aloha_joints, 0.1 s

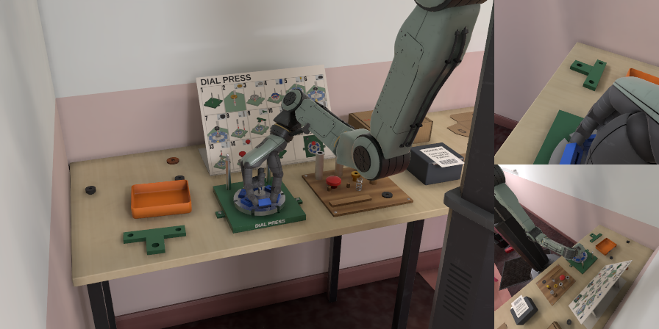R joints 5 13 83 42 -103 -63, 510 106 841, -35 11 -93, 30 95 0, 15, tips 20 32 149, 20 79 150, 8 52 85, -13 48 75. Torso joints 728. Base. Camera -510 768 1588, 76 -46 -47, -52 -85 -1
[0.091, 0.232, 1.444, 0.735, -1.795, -1.104, 0.13, 0.020, 0.032, 0.149, 0.020, 0.079, 0.150, 0.008, 0.052, 0.085, -0.013, 0.048, 0.075, 0.728, 0.000, 0.000, 0.000]

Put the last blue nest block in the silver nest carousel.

[0.082, 0.191, 1.562, 0.721, -1.792, -1.097, 0.00, 0.021, 0.043, 0.146, 0.022, 0.068, 0.148, 0.008, 0.052, 0.081, -0.013, 0.048, 0.072, 0.728, 0.000, 0.000, 0.000]
